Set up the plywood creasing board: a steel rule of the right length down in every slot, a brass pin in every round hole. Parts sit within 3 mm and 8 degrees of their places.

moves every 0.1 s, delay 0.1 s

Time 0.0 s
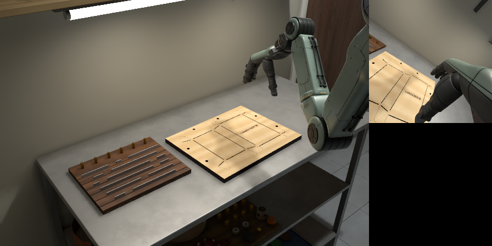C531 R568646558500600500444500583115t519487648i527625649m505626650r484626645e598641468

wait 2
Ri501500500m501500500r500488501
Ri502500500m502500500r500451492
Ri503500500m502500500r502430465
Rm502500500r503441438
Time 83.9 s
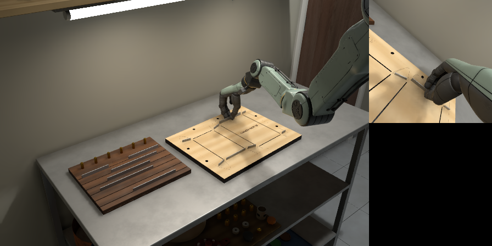C531 R547693589500600500433500574009t520541648i531570649m508569650r487550569e591631486

Rr500499507
R500500500t499496500r500500505
R500493500t500499500r500500503
R499485499t500502500m500499500
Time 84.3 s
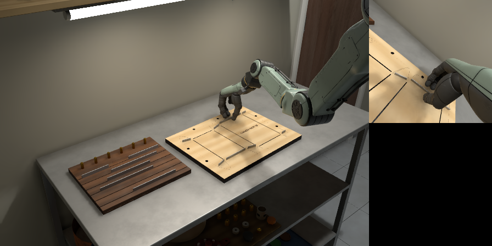C531 R547693589500600500432500574020t519534648i531573650m508574650r487549578e591631486

R492479494t501507499i499497499m500497499r500500499
R483479488t500501501i500501500m500501500r500500501
R472485480500501500500t500502501i500501500m500501500
R463493473t500501500i501500500m500499500r500500501
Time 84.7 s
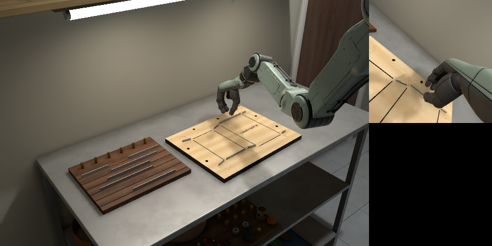C531 R542684586500600501433499574016t520537648i530572650m508573649r487549579e588633482

R456499467499501500500t500502500i500501500m500500501
R452499465499502500500m500501500
R450500464i500501500m500501500
R450500464500501500500
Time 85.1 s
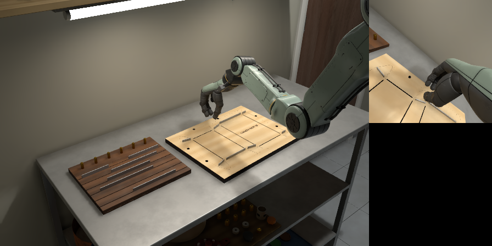C531 R521683571500600500435500576015t520539649i531574650m508573650r487549580e582636474

R450500463500501500500
R450500463500501500500
R450500464500501501500
R451500464500502501500
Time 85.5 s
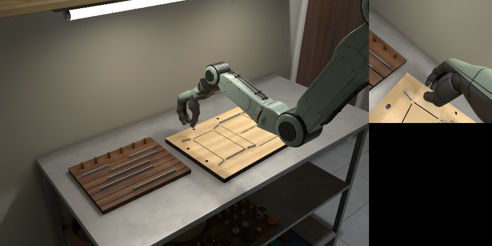C531 R499684555501600500436500577015t520539649i531574650m508573650r487549580e574636468

R451500464
R452500464500501500500
R456500467
R460500471500501501500
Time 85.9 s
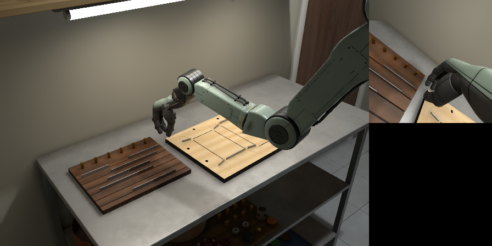C531 R477684540501600500438500579015t520539649i531574650m508573650r487549580e564634464

R468503476
R475507481
R485512488
R492512495
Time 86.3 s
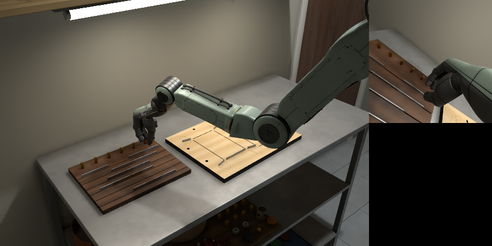C531 R463686530500600500439500579015t520539649i531574650m508573650r487549580e557631463

R498508499
R500503500
R501500500499501500500
hold
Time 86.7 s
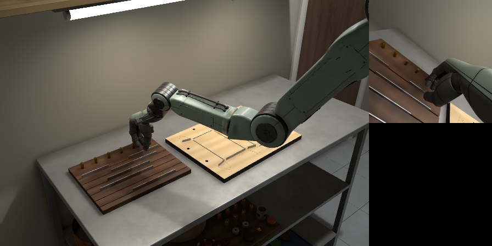C531 R462689530500600500439500579015t520539649i531574650m508573650r487549580e557631463

R500500500500500500500
hold
hold
hold
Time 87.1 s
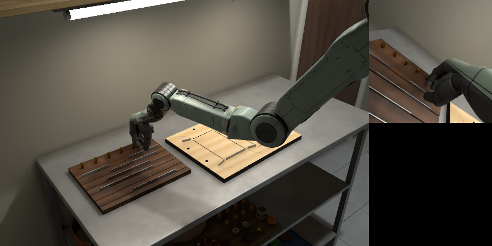C531 R462689530500600500439500579015t520539649i531574650m508573650r487549580e557631463

R500505500t500504500i500497500m500497500
R500510500t500505500i500496500m500495500
R499511500t500505500i500495500m500495500
R499510499t499505500i500495500m500495500
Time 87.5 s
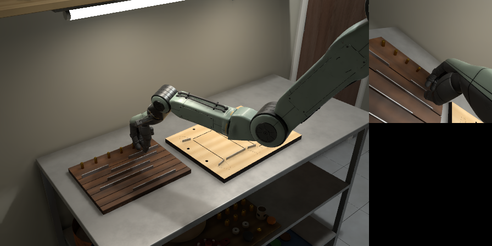C531 R462692530500600500439500579007t520543649i531570650m508569650r487549580e557631463

R500506499t499505500i500495500m500495500
Rt500505500i500495500m500495500
Rt500505500i500495500m500496500
R500502501t500504498i499499499m500499499
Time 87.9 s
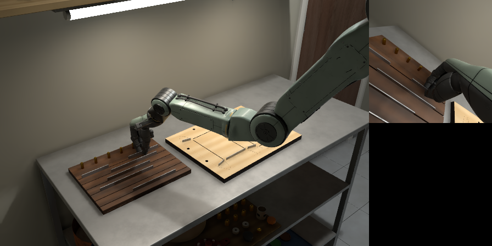C531 R462694529500600500439500579000t520547650i531565650m508564651r487549580e557631463

Rt501508497i499498499m499498498r500500497
Rt501511495i499497498m499496497r500500496
Rt501510496
Rt501510497i499495498m500495498r500500497
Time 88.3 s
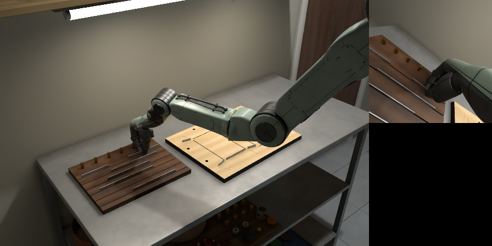C531 R462694529500600500439500579000t520548648i531565650m508564649r487549576e556630463

R500500500r500500497
R500493500r500500497
R501484501r500501497
R507476501r500501497
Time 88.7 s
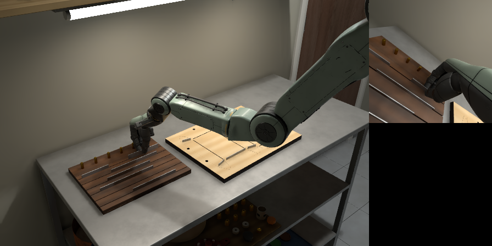C531 R462691530500600500439500579000t520548649i531565650m508564650r487549572e557631463

R515473502501499500500
R530478505r500501497
R544486508500500499500
R554494510500500498500
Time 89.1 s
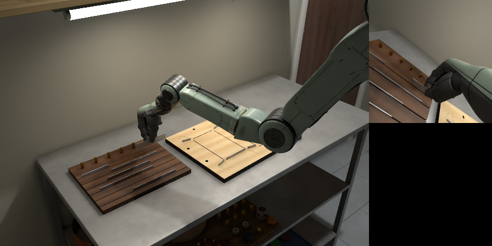C531 R475681531500600501439499579000t520548649i531565650m508564650r486550569e566636460

R560499511501499498500r500501498
R563501512501499498500
R563500512501500498500
R563500511501500497500
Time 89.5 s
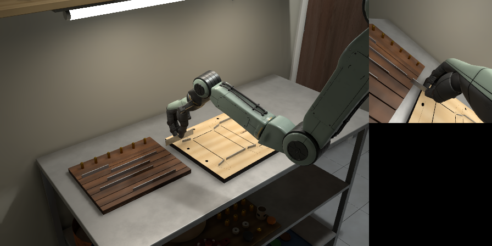C531 R502681536502600503438499578000t520548649i531565650m508564650r486551567e582642454

R563501511
R562501512501499498500
R563501512501499498500
R563500511501500497500
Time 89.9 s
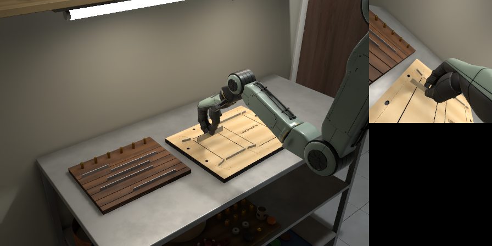C531 R529681540504600505437499578000t520548649i531565650m508564650r486551567e595645447

R562500511501500497500
R562500512
R561501511501500498500
R556501510501500497500
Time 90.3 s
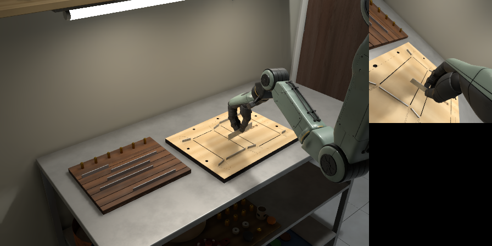C531 R557681545506600506437499577000t520548649i531565650m508564650r486551567e601646441

R550501509501499497500
R542503508
R534506506
R521510504
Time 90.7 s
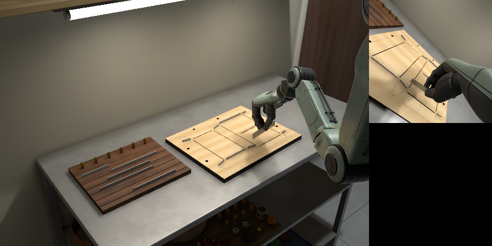C531 R576682547508599507436500577000t520548649i531565650m508564650r486551567e603646440

R510513502
R504508501
R501502500501500499500
R500500500
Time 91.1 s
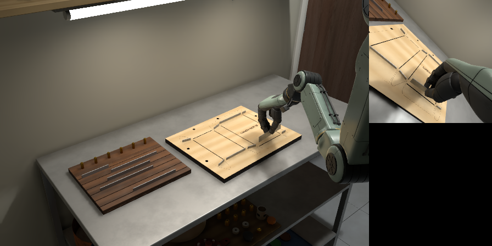C531 R579686548509599507436500577000t520548649i531565650m508564650r486551567e603646440

hold
hold
hold
R500502500498500498500
R501504499496499496500
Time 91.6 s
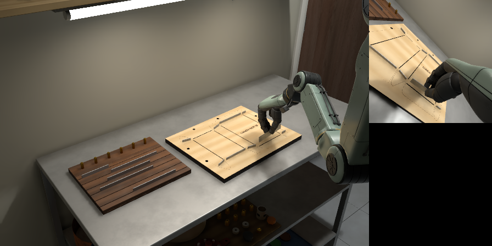C531 R579686548509599507436500577000t520548649i531565650m508564650r486551567e603646440

R501505499495498496500
R501505500496498496500
R500505500
R500505500499500500500
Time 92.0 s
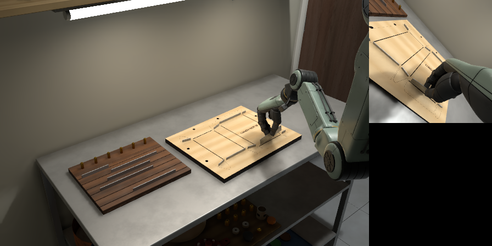C531 R580688548515599501434509575000t520548649i531565650m508564650r486551567e602646443

R500503500500503500500
R500501501500505500500
R499501501500505500500
R499501501500505500500
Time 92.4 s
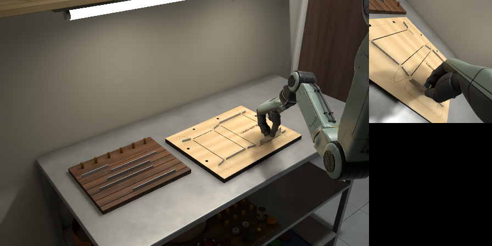C531 R580690548515599500438509578000t520548649i531565650m508565650r486551567e602646443

R500500500500505500500
R500500500501504500500
R500501498502498501500
R501502497503492503500
